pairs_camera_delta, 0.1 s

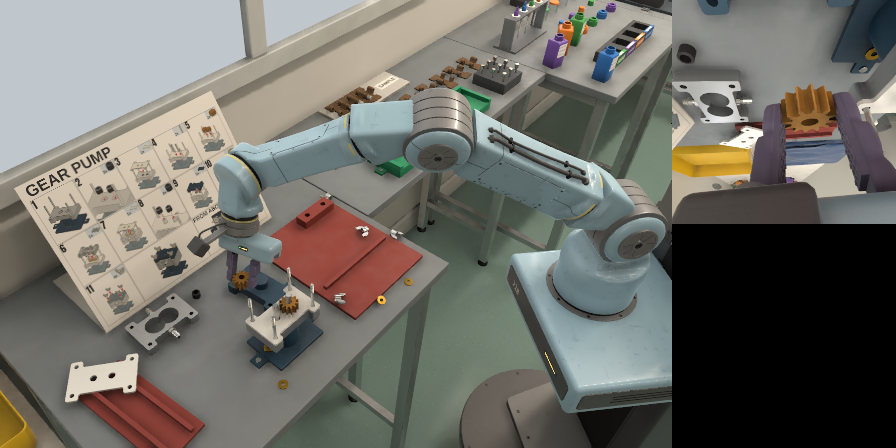R -182 90 1051, -15 90 41, 91 29 -31, 32. Base. Camera 884, 0 -73 -68

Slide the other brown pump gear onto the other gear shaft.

position x=+31 y=+5 z=-41 rotation rx=+0.0 ry=-5.1 rz=-5.0 grip=-32 | base forward=+0 left=+0 turn_left=+0.0
